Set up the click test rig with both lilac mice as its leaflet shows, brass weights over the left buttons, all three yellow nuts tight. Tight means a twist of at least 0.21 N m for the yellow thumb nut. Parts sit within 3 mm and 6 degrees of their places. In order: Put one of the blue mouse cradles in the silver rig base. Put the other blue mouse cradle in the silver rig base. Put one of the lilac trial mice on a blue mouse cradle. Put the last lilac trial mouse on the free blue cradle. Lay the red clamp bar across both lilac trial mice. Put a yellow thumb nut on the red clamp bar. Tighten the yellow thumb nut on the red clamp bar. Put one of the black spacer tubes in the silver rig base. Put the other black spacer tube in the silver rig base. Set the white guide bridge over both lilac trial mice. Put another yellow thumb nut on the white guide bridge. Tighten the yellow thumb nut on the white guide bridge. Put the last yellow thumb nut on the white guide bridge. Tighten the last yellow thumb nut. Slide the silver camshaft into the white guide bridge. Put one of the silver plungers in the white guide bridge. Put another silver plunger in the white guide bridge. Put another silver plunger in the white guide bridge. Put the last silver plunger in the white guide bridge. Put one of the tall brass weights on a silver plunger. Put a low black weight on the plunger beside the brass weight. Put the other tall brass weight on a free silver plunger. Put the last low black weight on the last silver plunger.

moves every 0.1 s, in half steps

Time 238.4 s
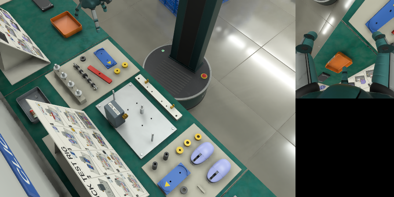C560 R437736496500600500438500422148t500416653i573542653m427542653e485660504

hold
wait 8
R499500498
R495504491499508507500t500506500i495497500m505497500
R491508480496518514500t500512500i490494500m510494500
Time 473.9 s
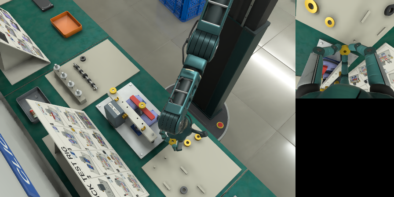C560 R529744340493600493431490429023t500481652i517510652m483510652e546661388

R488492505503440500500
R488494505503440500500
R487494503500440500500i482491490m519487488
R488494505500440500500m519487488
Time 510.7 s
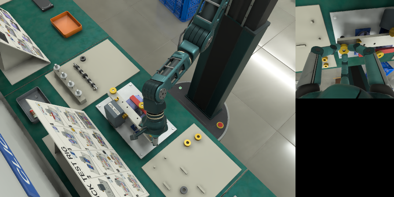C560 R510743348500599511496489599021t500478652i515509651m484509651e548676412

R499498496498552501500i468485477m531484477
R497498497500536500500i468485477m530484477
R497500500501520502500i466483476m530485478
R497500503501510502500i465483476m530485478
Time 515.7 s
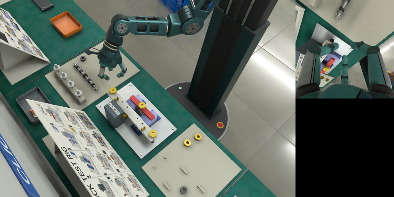C560 R466735412500600500567500575039t500473652i524514652m476514652e543680436

B529500500
B539500500
B541500500
B533500500
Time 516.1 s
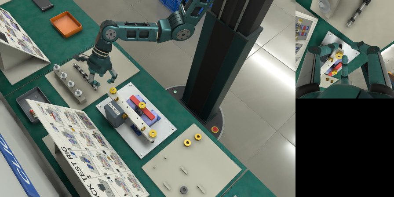C560 R455735402500600500567500575039t500473652i524514652m476514652e531680427

B517500500
hold
hold
hold
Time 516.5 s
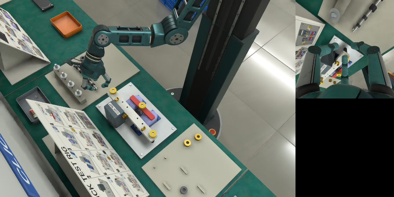C560 R452735400500600500567500575039t500473652i524514652m476514652e528680424

hold
hold
R492506494
hold
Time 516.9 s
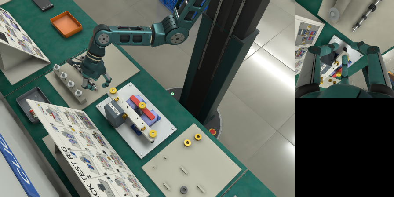C560 R451736399500600500567499575039t500473652i524514652m476514652e528680424

hold
R496502517500502500500
R482510528500504500500
R465520542500508500500
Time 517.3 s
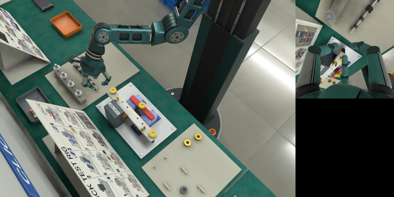C560 R450736403500600500568500574039t500473652i524514652m476514652e527679425

R457526555500510500500
R455530567498512501500
R457532570498512501500
R465534558501510502500
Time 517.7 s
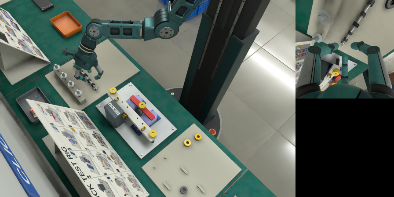C560 R440743416500600499574500568039t500473652i524514652m476514652e519676429

R474534538501506502500
R486528517
R494518505
R498508501
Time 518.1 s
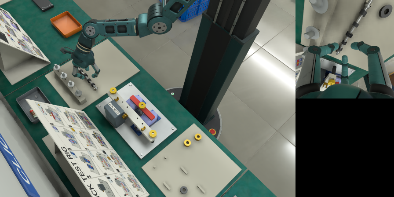C560 R436749421500600500575500566039t500473652i524514652m476514652e514674431

hold
hold
hold
hold
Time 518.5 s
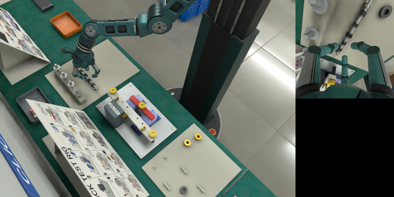C560 R436749422500600500575501566039t500473652i524514652m476514652e514674431

hold
hold
hold
hold
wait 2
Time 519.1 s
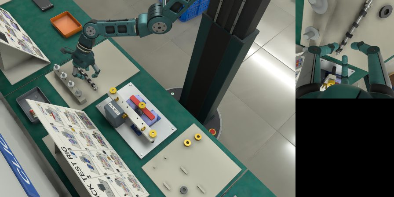C560 R436749422500600500575500566039t500473652i524514652m476514652e514674431

R502516499500502500500t500504500i496498500m504498500
R502532499
R499540498t500500501i499499500m501499500
R497540500t500505498i492495497m508495497
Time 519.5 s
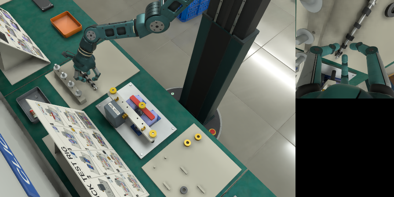C560 R437756421500600500576500565032t500475652i521512652m479512652e511672431

R500532500t500501500i499499500m501499500
R500522500t500504499i495497498m505497498
R500514500t500499501i503502501m497501501
Rm498501501
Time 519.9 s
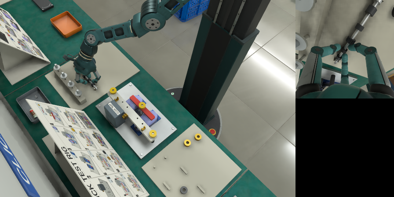C560 R437760421500600500576500565026t500478652i518510651m482510651e507670431

R500502500
Ri502501501
hold
hold
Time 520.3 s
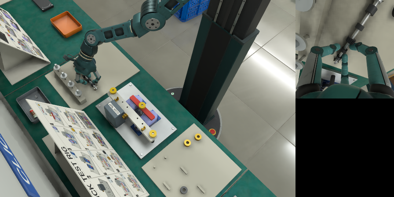C560 R437761421500600500576500565029t500477652i520512652m481511652e507670431

hold
hold
hold
Rt500504500i496498500m503498500
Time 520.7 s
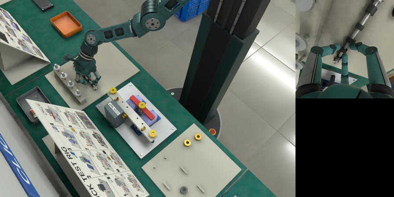C560 R437761421500600500576500565029t500477652i520512652m481511652e507670431

hold
Rt500504500i496498500m504498500
Rt500504500i496498500m504498500
Rt500499500i496498500m504498500
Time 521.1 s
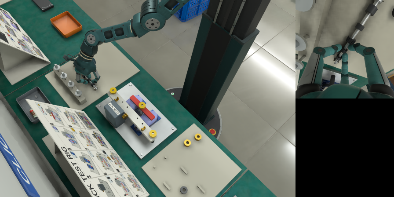C560 R437761421500600500576500565020t500482653i516509653m484509652e507670431

Rt500499500i495497500m504498500
Ri500500499m505497500
Ri501501500m505497500
Rm505497500
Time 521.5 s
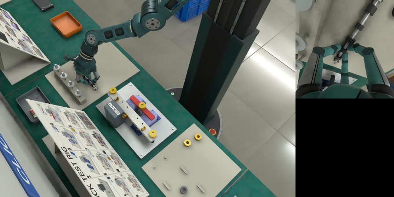C560 R437761421500600500576500565018t500480653i515508652m488507654e507670431

Rm506496499
Rm507496499
Rm508496498
Rt500508497i490494495m512493493
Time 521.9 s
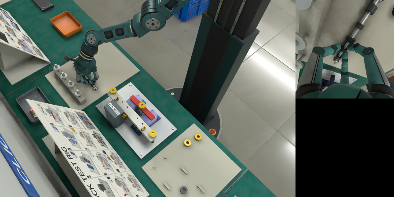C560 R437761421500600500576500565016t500480653i515509653m490506655e507670431

Rt500516493i481489489m520488485
Rt500521489i477487484m525485479
R497498500i479488486m525486481
R497496500
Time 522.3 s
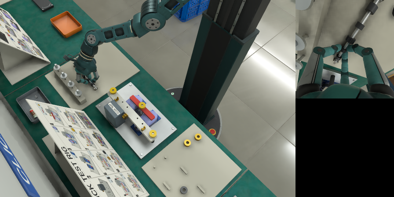C560 R437761421500600500576500565011t500482652i512507651m491505653e507670431

R497492500
R497488500t500519490
R497484500
R498480501
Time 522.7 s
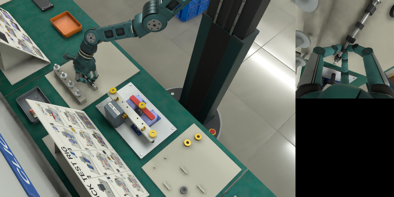C560 R436758421500600500576500565011t500482652i512507651m491505653e509671431

R501476502t500517491i482489488m521486484
R501476502t500519490i480488486m523485482
R503480500i480487486m523485482
R502486499i480487486m523485482
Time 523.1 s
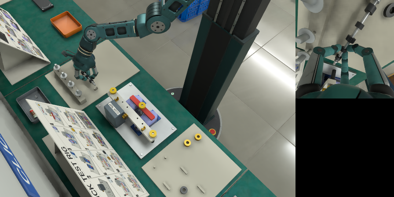C560 R437753421500600500576501565011t500482652i512507651m492505653e512673431

R500494500i480487486m523485482
Ri480487486m523485482
Ri480487487m523485483
Ri480487487m523485483
R500488500i480487487m523485483
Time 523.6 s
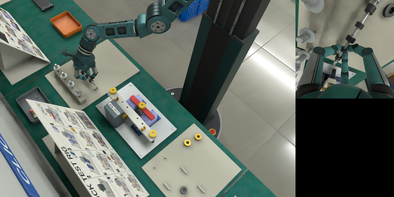C560 R437753421500600500576500565011t500482652i512507651m492505653e512673431

R500470500i480487486m523485482
R500448500i480487486m523485482
R502428499i480487486m522485482
R502410499i480487487m522484483
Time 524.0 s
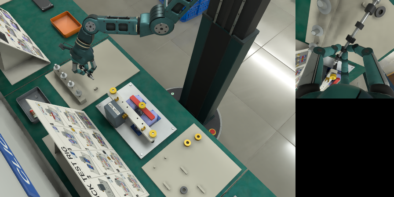C560 R437740421499600500576501565011t500482652i512507651m492505653e516675430

R502398499500498500500i480487487m522484483
R509412492500482500500i481487487m522484483
R520438480501458502500i481486487m522484483
R525464474501442504500i481486487m522484483
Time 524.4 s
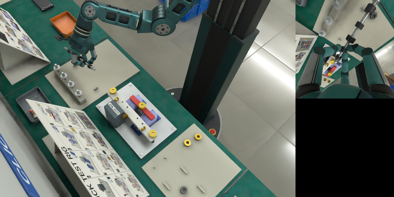C560 R440723419498600500561502579011t500482652i512507651m492505653e517675430

R526482472500438506500i481486487m522484483
R525492474500438506500t500520489i481486486m522484483
R522494476501438507500i481486486m522484483
R522496479502438512500t500519490i481486486m522484483
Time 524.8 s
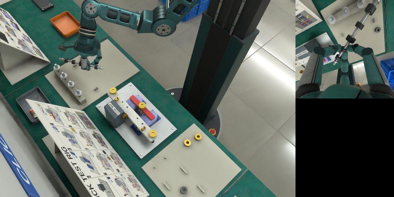C560 R445721413492600498518503598011t500482652i512507651m492505653e517676430

R522498479500440516500i481486486m522484483
R522502479501440517500i481486486m521484483
R521502482504442520500i481486487m521484483
R521502482504444523500i481486487m521483483
